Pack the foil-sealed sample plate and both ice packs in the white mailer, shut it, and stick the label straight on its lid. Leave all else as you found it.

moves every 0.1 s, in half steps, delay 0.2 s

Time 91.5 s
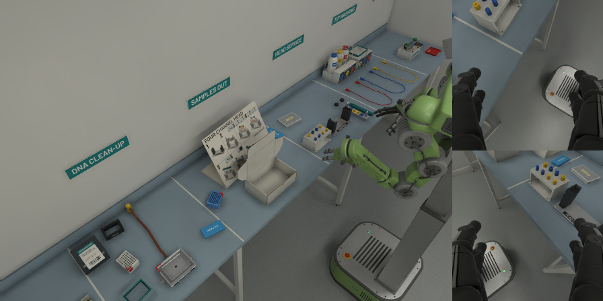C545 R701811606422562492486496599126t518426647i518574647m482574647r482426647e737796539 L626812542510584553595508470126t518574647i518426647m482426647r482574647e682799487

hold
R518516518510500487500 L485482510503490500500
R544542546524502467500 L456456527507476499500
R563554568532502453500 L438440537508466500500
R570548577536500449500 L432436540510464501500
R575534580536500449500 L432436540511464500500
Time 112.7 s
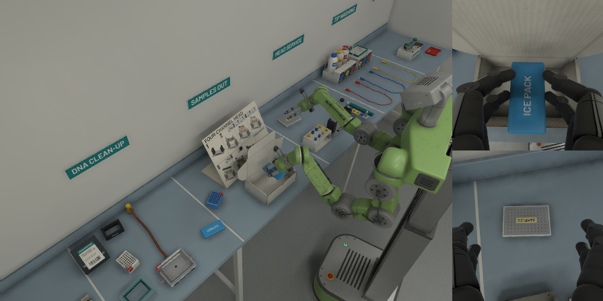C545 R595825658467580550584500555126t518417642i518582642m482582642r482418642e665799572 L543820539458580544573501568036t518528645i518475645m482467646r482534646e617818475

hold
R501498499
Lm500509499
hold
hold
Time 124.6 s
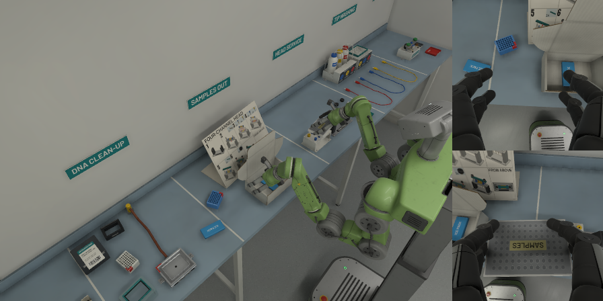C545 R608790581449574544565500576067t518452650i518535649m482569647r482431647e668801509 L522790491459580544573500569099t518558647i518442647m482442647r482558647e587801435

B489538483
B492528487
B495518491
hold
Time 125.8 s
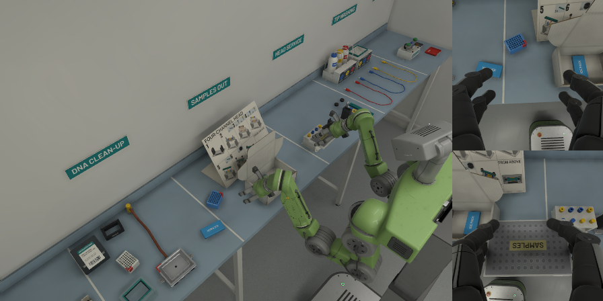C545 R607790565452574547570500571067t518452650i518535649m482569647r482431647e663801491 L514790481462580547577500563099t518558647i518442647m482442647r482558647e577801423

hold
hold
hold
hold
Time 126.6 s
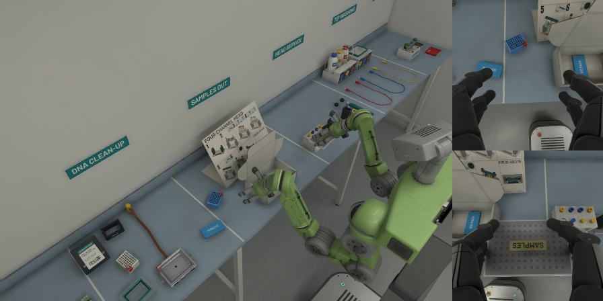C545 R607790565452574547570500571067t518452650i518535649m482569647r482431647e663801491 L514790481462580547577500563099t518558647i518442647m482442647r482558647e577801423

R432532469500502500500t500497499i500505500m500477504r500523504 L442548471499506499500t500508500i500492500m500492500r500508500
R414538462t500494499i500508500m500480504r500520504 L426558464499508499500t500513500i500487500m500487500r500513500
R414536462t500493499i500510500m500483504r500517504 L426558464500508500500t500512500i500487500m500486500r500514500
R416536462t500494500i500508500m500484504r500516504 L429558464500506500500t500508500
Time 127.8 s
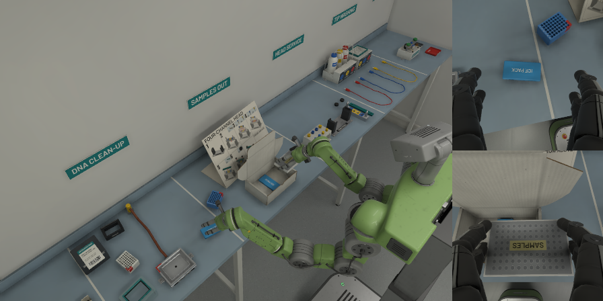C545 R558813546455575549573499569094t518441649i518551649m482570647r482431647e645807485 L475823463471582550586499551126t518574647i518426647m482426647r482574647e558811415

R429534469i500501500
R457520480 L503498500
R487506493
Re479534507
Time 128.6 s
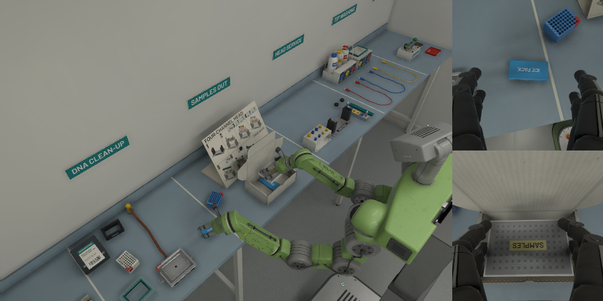C545 R543820539454574549573500568095t518441649i518551649m482570647r482431647e637806484 L473825462471582549586500551126t518574647i518426647m482426647r482575647e557811415

R504498504 L504496501
hold
hold
hold
hold
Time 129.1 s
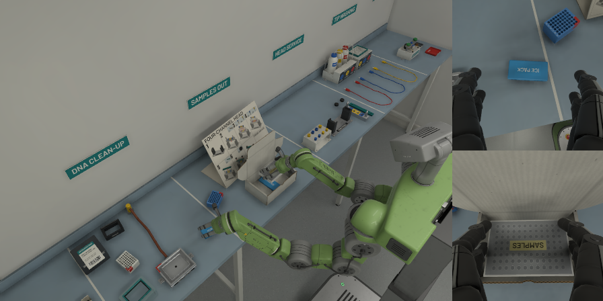C545 R543820540454574549573500568095t518441649i518551649m482570647r482431647e637806484 L473825462471582549586500551126t518574647i518426647m482426647r482575647e557811415

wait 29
R493540516500502500500 L490536521501504501500
R483580528 L476576544501506501500
R486600523 L471594555
R496594510t500499500i500501500m500489503r500511503 L472586554t500497500i500503500m500503500r500497500
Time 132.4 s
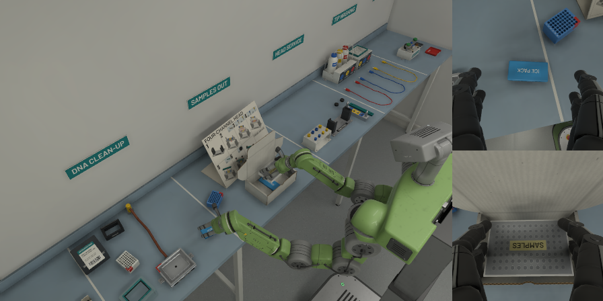C545 R542825542455574549574500568095t518441649i518551649m482570647r482431647e637809485 L472830465471582550587500549126t518574647i518426647m482426647r482575647e556813416

R504566501t500495499i500507499m500494502r500506502 L482564541t500491500i500508500m500508500r500491500
R507534499t500487497i500519498m500502500r500497500 L492538526t500489500i500511500m500511500r500488500
R506512497t500483495i500525495m500508497r500492497 L499520513t500490499i500510499m500511499r500490499
R504506499t500486496i500520495m500509497r500491497 L500510506t500492499i500510499m500510499r500490499
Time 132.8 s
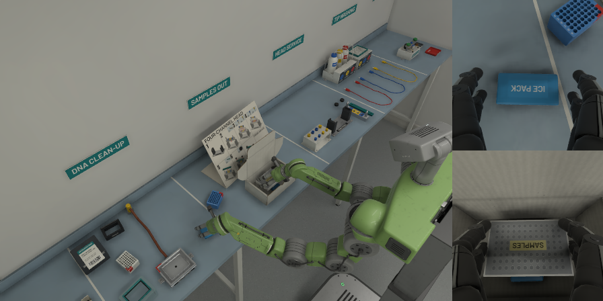C545 R540842544455574549574500568102t518438649i518555649m482570647r482430647e639814485 L466846475472582551587500548119t518568647i518432647m482432647r482568648e554815420

L500502503t500494500i500504500m500500499r500500499
Rm500503499r500497499 Lt500495500i500505500m500498500r500502500
R501488501 Lt500501500i500503500m500505501r500496501
R504472499 Lt500502501i500509501m500513502r500488502
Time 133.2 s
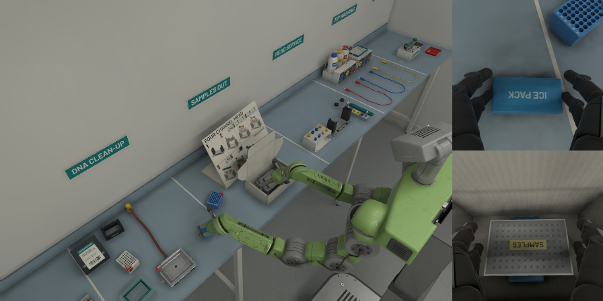C545 R541844544455574549574500568126t518421644i518578644m482579644r482421644e639814485 L465848477472581551587500549099t518557647i518442647m482438646r482562646e554816420

R508444494 Lt500498501i500512500m500517501r500483501
R514422491t500507502i500498501m500496502r500505502 Li500511500
R530412496t500513503i500492503m500490503r500511503
R548416503499500499500t500514502i500489502m500487502r500513502
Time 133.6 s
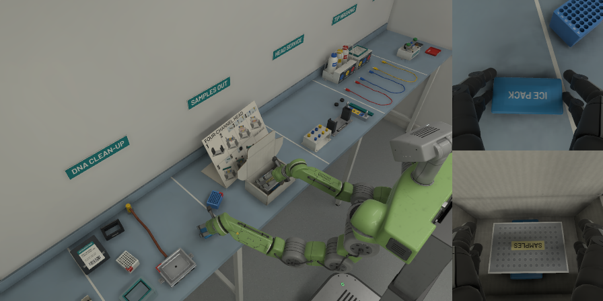C545 R541835543455574550574500568126t518421644i518579644m482579644r482421644e639811485 L465849477472581551587500549087t518556648i518453647m482440646r482561646e554816420

R567428515497498497500t500507501i500490502m500489501r500510501 Li500501501
R581442526497498497500t500501500i500489501m500489500r500511500
R592448535497498497500t500501500i500488500m500488500r500511500
R596450536497498497500t500507500i500489500m500489500r500511500
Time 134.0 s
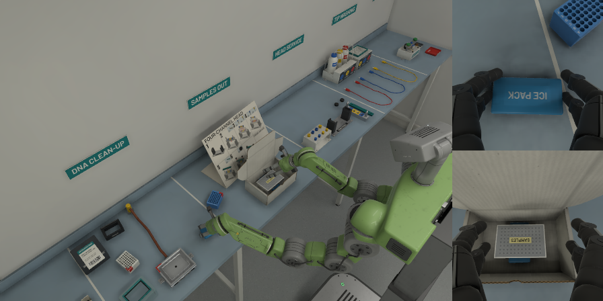C545 R552819545455575548573500569116t518435647i518567647m482565647r482435647e644807485 L465849477472581551587500549081t518554648i518457647m482440646r482561646e554816420

R596452536496498496500t500508500i500489500m500489500r500511500e528494514
R596452536t500509500i500489500m500488500r500511500 L503498500
R595450538497500497500t500508500i500489500m500488500r500511500
R596448536496500496500t500508500i500489500m500488500r500512500
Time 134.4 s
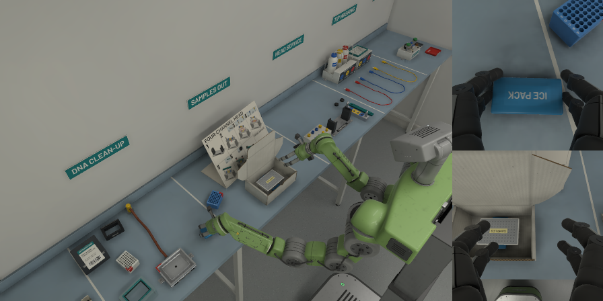C545 R572808552455576546572500570095t518442647i518553647m482551647r482449647e652806487 L465849477472581551587500549081t518554648i518457648m482440646r482561646e554816420

R598452535497498494500t500508500i500488500m500488500r500512500
R596452536499498496500t500509500i500488500m500488500r500512500
R596452536497498497500t500509500i500488500m500488500r500512500
R591454536496500496500t500509500i500488500m500488500r500512500
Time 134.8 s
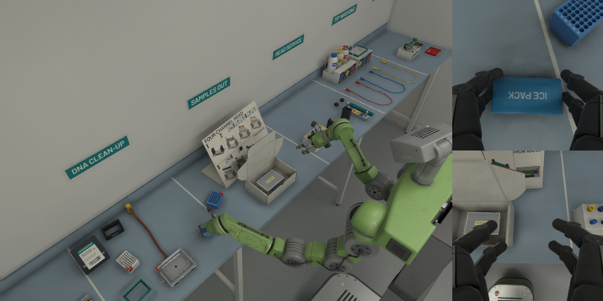C545 R592798560456578544571500571071t518452647i518539647m482536647r482463647e658801491 L465849477472581551587500549081t518554648i518457648m482440646r482561646e554816420

R558472524497500497500t500511500i500488500m500489500r500512500
R521490507t500512500i500493500m500494500r500506500
R504498499t500512500i500494500m500496500r500505500
Rt500513500i500496500
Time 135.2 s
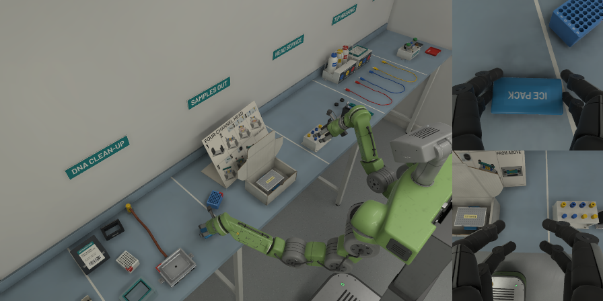C545 R607790566457580542570500571044t518465647i518525647m482523647r482477647e660799496 L465849477472581551587500549081t518554648i518457648m482440646r482561646e554816420

Rt500503498i500493498m500494498r500506498
Rt500502500i500498500m500499500r500501500
R503502500t500503500
hold
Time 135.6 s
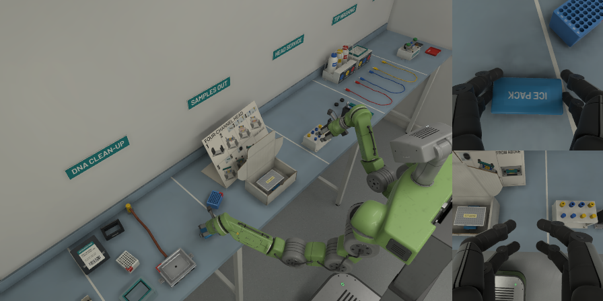C545 R607790565457580542570500571027t518476646i518519646m482518646r482482646e660799496 L465849477472581551587500549081t518554648i518457648m482440646r482561646e554816420

Rr500499500
hold
hold
L501474499t500501500i500498500m500514502r500486502
L503446500i500499500m500515502r500485502
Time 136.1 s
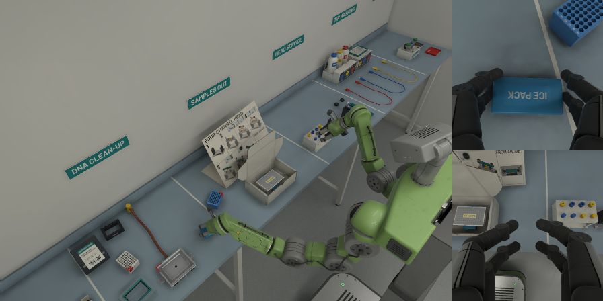C545 R607790565457580542570500571024t518480647i518520647m482519647r482480647e660799496 L465849477472581551587500549081t518554648i518457648m482440646r482561646e554816420

L504414499500498503500t500500501i500500499
L510396499500496506500t500499500
L517386497503494511500t500499500i500501500
L523388497504492518500
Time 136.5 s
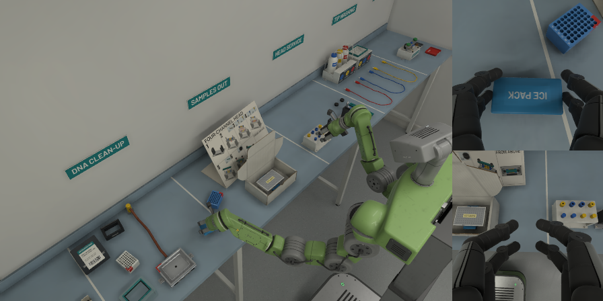C545 R607790565457580542570500571024t518480647i518520647m482519647r482480647e660799496 L465836477470581551587501550082t518555648i518457647m482440646r482561646e553811421

R503498497 L525390497504490521500
L525390497506488523500
L524390496506488523500
L524398496504490521500e506486508
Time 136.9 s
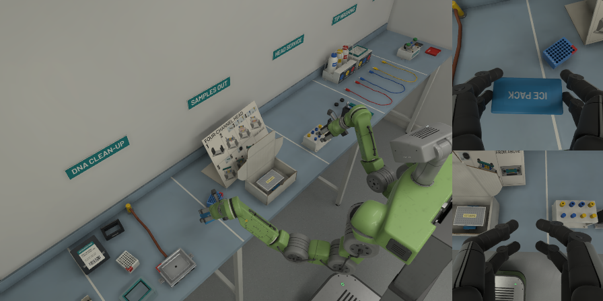C545 R607790565457580542570500571024t518480647i518520647m482519647r482480647e660799496 L470811476456574550582511556081t518554648i518457647m482440646r482561646e557808421

L516436498503494511500e500490508
L506478500e497496503
L501496499e499498501
Le500500500
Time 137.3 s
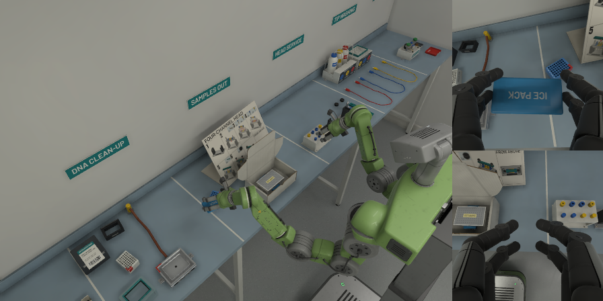C545 R607790565457580542570500571024t518480647i518520647m482519647r482480647e660799496 L473794476444567549577519561081t518554648i518457647m482440646r482561646e558806423

hold
hold
hold
L531508528500498497500
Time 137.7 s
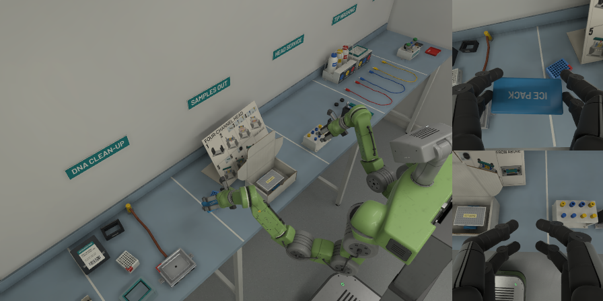C545 R607790565457580542570500571024t518480647i518520647m482519647r482480647e660799496 L473794476444567550577519561081t518554648i518457647m482440646r482561646e558806423

L563520556499498493500
L577524567499498493500
L575522566499498493500
L574522565500498492500e533512527
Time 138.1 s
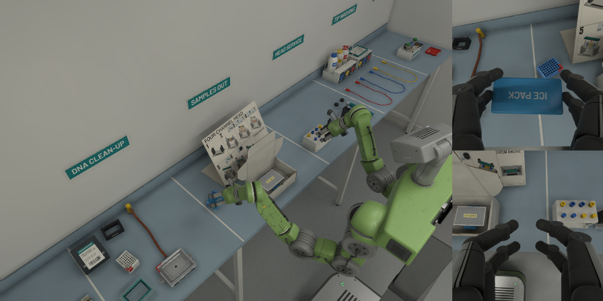C545 R607790565457580542570500571024t518480647i518520647m482519647r482480647e660799496 L483798485446569548577516562081t518554648i518457647m482440646r482561646e564809426

L573524566499498490500e531510528
L573526566499498490500e531508528
L574524565500498492500e531504525
L574524565500498492500e531504525
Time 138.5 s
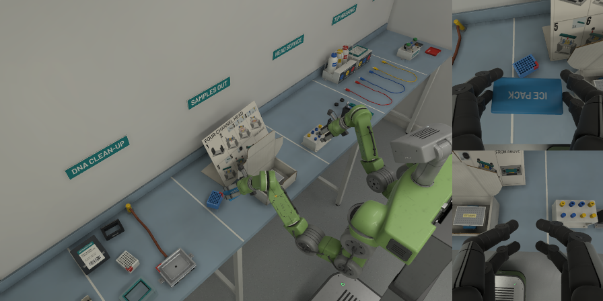C545 R607790565457580542570500571024t518480647i518520647m482519647r482480647e659799496 L499804500450573547576512564081t518554648i518457647m482440646r482561646e572811432

L574524565500498492500e527500527
L574524565500498492500e526500528
L571524565500498492500e524498530
L571524565500498492500e523496531
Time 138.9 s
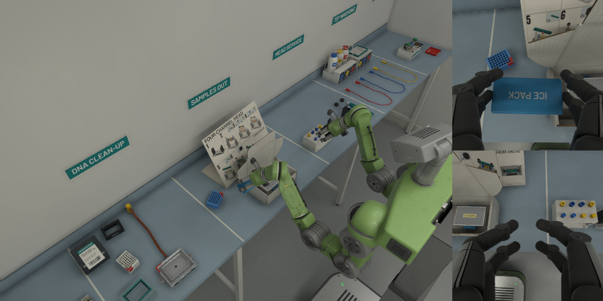C545 R607790565457580542570500571024t518480647i518520647m482519647r482480647e660799496 L515809514453576545575508565081t518554648i518457647m482440646r482561646e578811437

L574524565499498490500e524494532
L574524565500498492500e523494534
L572522563500498492500e521492535
L572524563500498492500
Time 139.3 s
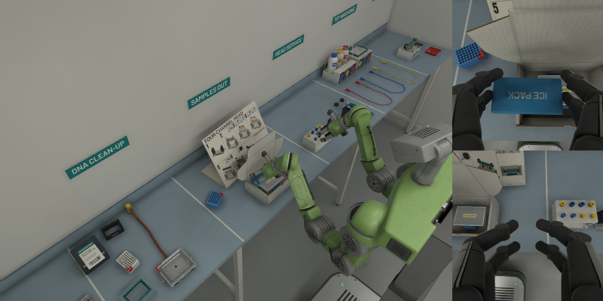C545 R607790565457580542570500571024t518480647i518520647m482519647r482480647e660799496 L531815529457579544574504567081t518554648i518457647m482440646r482561646e584810444

L568520559500498492500
L541512535
L516502510
L500500497
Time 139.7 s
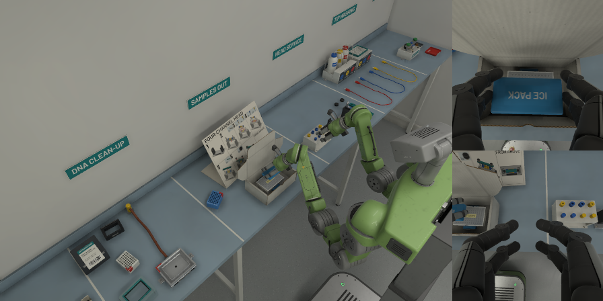C545 R607790566457580542570500571024t518480647i518520647m482519647r482480647e660799496 L544820541460582542573500568081t518554648i518457647m482440646r482561646e588808451

hold
L499498496
hold
R493498499501494501500 L496512501
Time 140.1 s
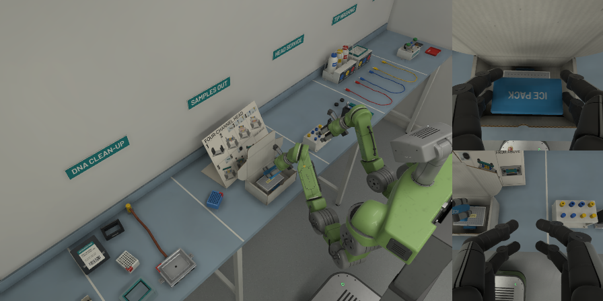C545 R607790565457580542570500571024t518480647i518520647m482519647r482480647e660799496 L544820541461582542573500568081t518554648i518457647m482440646r482561646e588808451

R472494500504482501500e486508523 L480548511e497502500
R455488503509470503500 L473576516
R445488505509464503500 L482582510
R445488505507464504500 L494568503t500501500i500498500m500514502r500486502
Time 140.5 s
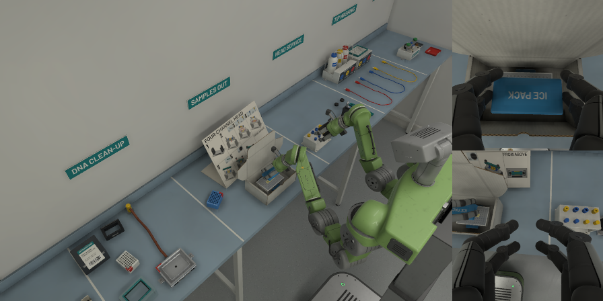C545 R602789566451578539561499579024t518480647i518520647m482519647r482480647e657800500 L541829543461582542573500568081t518554648i518457647m482440646r482561646e587810450

R448486502509466506500 L500542497t500506500i500490501m500506502r500494502
R451486502509466506500 L504518496t500513499i500479500m500496501r500504501
R451488502509464506500 L503508494t500514498i500476498m500491500r500509500
R449488503509464506500e476496538 Lt500510499i500483498m500490500r500509500e497514509
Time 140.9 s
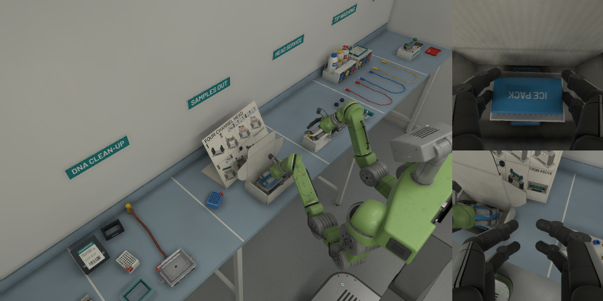C545 R589787567440575529538495592024t518480647i518520647m482520647r482480647e653798506 L540840544461582542573500568097t518560648i518447649m482438647r482562647e588814448

R446488503509466506500 L499502499m500494500r500505500
R445488505509466506500 L500498500t500501500r500501500
R446488503509464506500 L500484497m500501500
R449486503509464506500 L503464494i500499500e497492509
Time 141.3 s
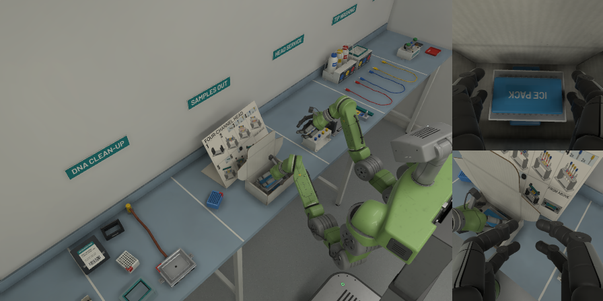C545 R577784568432571516513490599024t518480647i518520647m482520647r482480647e648796513 L540840544461582542573500568123t518570647i518431647m482429647r482570647e588815448

R449486503507466504500 L507438490e496484513
R448488505507466504500 L511418483500502500500t500495500i500505500m500503500r500496500e497478511
R446488503509466506500 L511406474501510501500t500489500i500511500m500509500r500491500
R446488503509466506500 L508402469501518504500t500489500i500512500m500511500r500489500
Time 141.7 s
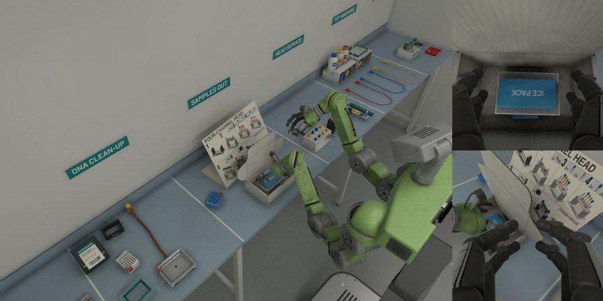C545 R566782570428569500486485598024t518480647i518520647m482520647r482480647e642790521 L541828542461581543574500567121t518569647i518431647m482431647r482569647e587812449

R445486502509466506500 L503400466503526506500t500492500i500511500m500511500r500489500
R449486503509468506500 L500400466503530506500t500495500i500512500m500511500r500489500
R455488503507472504500 L498400465503532506500t500496500i500512500m500511500r500489500
R466492500506478503500 L498400465504532507500t500495500i500512500m500511500r500489500
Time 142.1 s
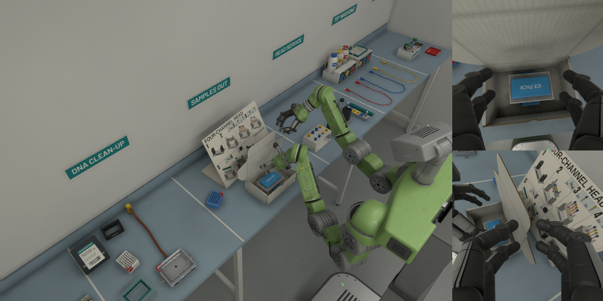C545 R554780571427567485462479590024t518480647i518520647m482520647r482480647e636781527 L543807536466579552585502553094t518556647i518446647m482445647r482555647e585806448

L498404465504532507500t500493500i500512500m500511500r500489500
L496408467503532506500t500492500i500512500m500511500r500489500
R503496497 L493418473503532506500t500491500i500512500m500511500r500488500
R501496499501500501500 L487428479506532506500t500491500i500512500m500512500r500488500e465462502
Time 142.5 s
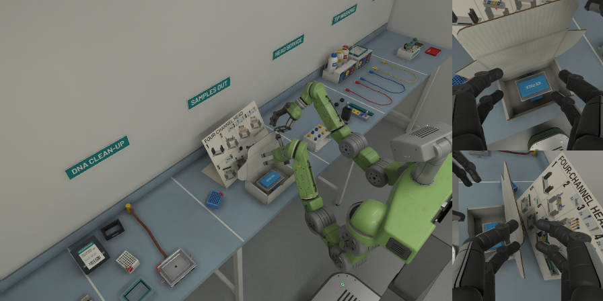C545 R549779571428566479454476585024t518480647i518520647m482520647r482480647e633777529 L542786529476575561595505532071t518549647i518461647m482458647r482542647e581797446

L482442485506532506500t500491500i500512500m500512500r500488500e460470503
L476454490504532507500t500490500i500512500m500513500r500488500
L472464495504534507500t500488500i500505500m500511500r500489500
L467474499504534507500t500488500i500505500m500506500r500494500
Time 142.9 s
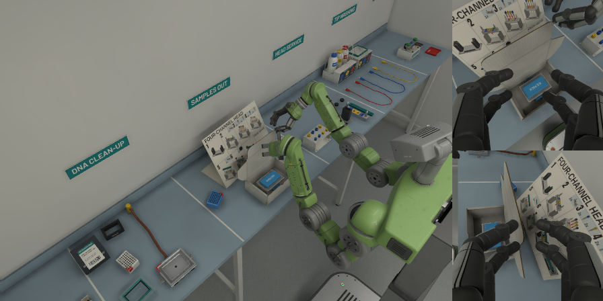C545 R549778571428566480454476585024t518480647i518520647m482520647r482480647e633777529 L538773527488572568599509508046t518537647i518475647m482472647r482528647e573789446

L459486504507534507500t500487500m500504500r500496500
L453498510507534507500t500497499i500507498m500506498r500494498
L449512517506534508500t500498500i500501500m500502500r500499500
L446520520506534508500t500498500i500501500m500502500r500498500
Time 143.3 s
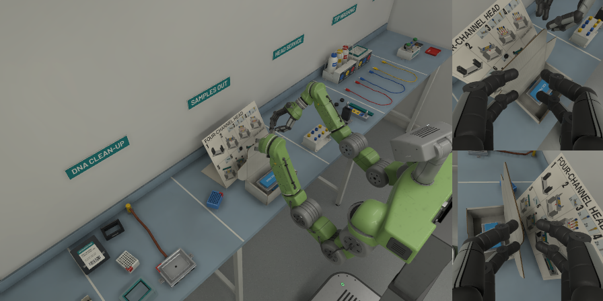C545 R549778571428566480454475585024t518480647i518520647m482520647r482480647e633777529 L530770528502570572597515483026t518523647i518481646m482480647r482520647e563785446

L445524522507534507500t500493499i500505499m500505499r500495499
L445524522507534507500t500497500i500499500m500499500r500501500
L445526524506534508500
L455522520504530507500i500496501
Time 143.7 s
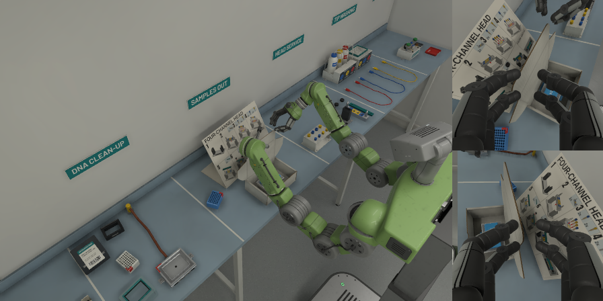C545 R549779571428566480454476585024t518480647i518520647m482520647r482480647e633777529 L518775533518567572589521459019t518519646i518484646m482484646r482517646e552781448

L477512509
hold
L503498497501500501500
hold
